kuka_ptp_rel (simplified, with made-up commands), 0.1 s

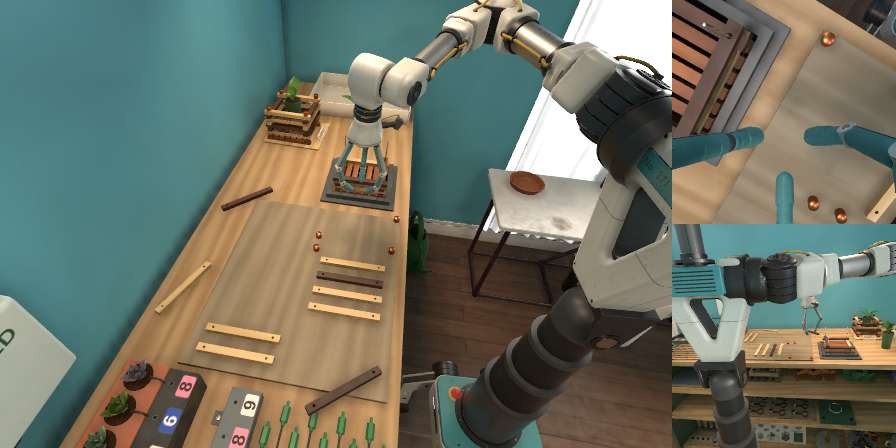R joints 110 69 -116 129 89 -82 -28, 457 -329 126, 0 -4 -100, 7 100 -4, 39, tips 0 -26 199, 22 13 199, -22 13 199. Torso joints 409. Base. Camera 461 407 721, 5 -70 -71, -99 -10 3

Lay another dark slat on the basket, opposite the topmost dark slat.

PTP_REL {A1 -0.60, A2 -2.79, A3 0.50, A4 0.50, A5 0.39, A6 0.80, A7 3.32}
GRIP(38.9)
